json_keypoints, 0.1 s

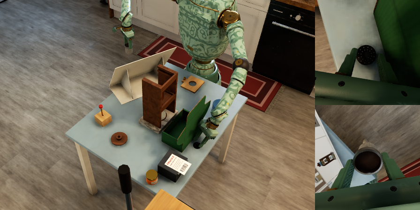R 482 -269 175, -1 0 -100, -17 -98 0, 57. L 605 551 31, 50 -11 -86, -21 -98 0, 42. Base. Camera 1460 1209 1402, -45 -53 -72, -77 64 1
{"right": {"points": [483.2, -269.5, 295.2, 488.4, -231.4, 175.1, 475.0, -307.6, 175.3]}, "left": {"points": [545.5, 564.3, 133.8, 598.7, 520.8, 30.7, 611.8, 581.3, 30.4]}, "base": [0.0, 0.0, 0.000]}

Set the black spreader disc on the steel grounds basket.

{"right": {"points": [483.2, -269.6, 295.3, 487.5, -236.3, 175.2, 475.8, -302.7, 175.4]}, "left": {"points": [546.1, 564.4, 132.9, 603.5, 540.4, 29.7, 608.2, 561.8, 29.6]}, "base": [0.1, 0.3, 0.000]}
